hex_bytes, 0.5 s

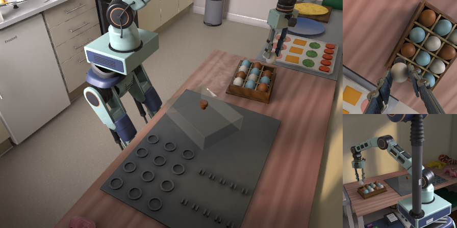R 438 588 1044, 1 100 -1, -93 1 -37, 38. Base. Camera 720, 0 67 74, 100 0 0

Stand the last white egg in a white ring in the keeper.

7FA80D9DC800800800BD8800800800
